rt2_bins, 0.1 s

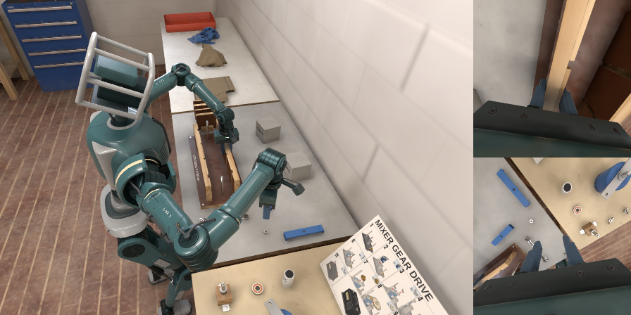R 378 -394 293, 0 -1 -100, -57 -83 0, 42. L 441 123 95, 1 1 -100, -98 18 -1, 24. Base. Camera 51 -904 1065, 29 68 -68, 92 -39 1

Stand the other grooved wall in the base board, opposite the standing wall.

0 128 128 128 128 128 128 158 128 128 128 128 128 128 254 128 128 128
